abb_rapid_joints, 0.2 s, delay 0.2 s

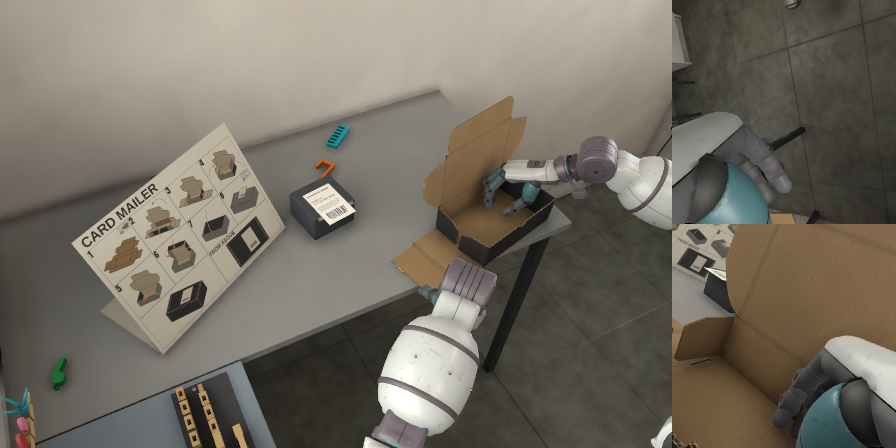R joints 81 34 -47 97 59 -55 10, 833 -35 28, 10 28 -95, 78 58 25, 24, tips 21 36 153, 30 80 154, 6 80 154. L joints 65 60 -36 128 66 -77 -97, 648 255 32, 79 6 -61, 45 62 64, 53, tips 22 -21 153, 30 -94 155, 6 -95 154. Torso joints 362. Base. Camera 91 745 1081, 61 -27 -75, -41 -91 0
T_ROB_R: MoveAbsJ [81.1,34.2,-47.5,96.6,59.2,-55.1,9.7], vmax, fine, tool0;
T_ROB_R: g_MoveTo 23.7;
T_ROB_R: Set_thumb [20.9,36.0,152.8];
T_ROB_R: Set_index [30.1,80.1,154.4];
T_ROB_R: Set_middle [5.5,80.0,154.4];
T_ROB_L: MoveAbsJ [65.3,60.0,-36.0,127.9,65.5,-77.4,-96.9], vmax, fine, tool0;
T_ROB_L: g_MoveTo 53.0;
T_ROB_L: Set_thumb [21.7,-21.2,152.9];
T_ROB_L: Set_index [29.9,-94.4,154.8];
T_ROB_L: Set_middle [5.8,-94.9,154.4];
Set_torso [361.5];
Set_base [0.0,0.0,0.0];

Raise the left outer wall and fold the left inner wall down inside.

T_ROB_R: MoveAbsJ [80.5,34.2,-47.6,96.2,59.2,-54.3,9.3], vmax, fine, tool0;
T_ROB_R: g_MoveTo 35.6;
T_ROB_R: Set_thumb [20.1,25.0,154.8];
T_ROB_R: Set_index [30.1,80.3,154.4];
T_ROB_R: Set_middle [5.4,80.3,154.5];
T_ROB_L: MoveAbsJ [66.7,57.6,-38.0,121.9,63.1,-75.8,-103.5], vmax, fine, tool0;
T_ROB_L: g_MoveTo 53.2;
T_ROB_L: Set_thumb [21.8,-21.0,152.9];
Set_base [0.1,0.0,0.0];
